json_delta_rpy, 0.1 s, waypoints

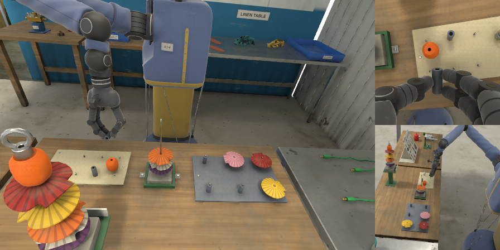R 738 -243 137, 19 5 -98, -18 -98 -8, 12, tips 0 -18 176, 15 16 177, -15 17 178. Base. Camera 1361 -14 655, -80 8 -60, 4 100 9

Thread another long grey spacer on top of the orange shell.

{"arm": {"position": {"x": 10.6, "y": 27.9, "z": 45.1}, "rotation": {"roll": 1.9, "pitch": -15.9, "yaw": 4.8}, "grip": 0.00, "thumb": {"thumb_x": 0.0, "thumb_y": 8.3, "thumb_z": -3.5}, "index": {"index_x": 0.0, "index_y": -5.9, "index_z": -2.4}, "middle": {"middle_x": 0.0, "middle_y": -7.4, "middle_z": -2.6}}, "base": {"forward": -0.3, "left": 0.4, "turn_left": 0.0}}
